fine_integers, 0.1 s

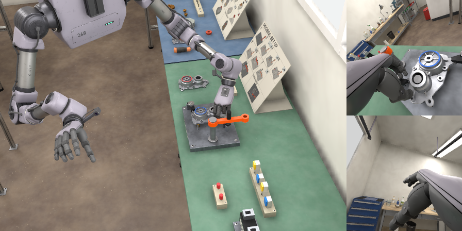R 569 -331 464, 88 -15 -44, 32 -50 80, 96, tips 15 -12 123, 26 105 124, 5 106 125, -16 106 122, -40 102 103. L 368 390 87, 0 0 -100, -46 89 0, 40, tips 15 -20 124, 23 -73 126, 5 -76 126, -11 -40 66, -27 -38 60. Base. Camera 1423 -562 1333, -63 41 -66, 60 80 -7
56852,-33101,46448,19925,10164,11146,9600,1504,-1206,12306,2592,10544,12443,500,10635,12532,-1610,10620,12174,-3973,10203,10318,36803,38998,8680,7441,-30506,4,3989,1540,-1955,12432,2284,-7327,12551,500,-7561,12603,-1132,-4025,6604,-2703,-3757,5960,0,0,0

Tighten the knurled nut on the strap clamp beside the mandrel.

56879,-33067,46455,19928,10169,11166,9600,1499,-1201,12307,2591,10539,12445,500,10631,12533,-1610,10615,12175,-3972,10200,10320,36620,40187,8680,7456,-30514,20,3788,1481,-1894,12434,2337,-7325,12550,500,-7168,12443,-1149,-4023,6614,-2739,-3793,5919,-14,21,3
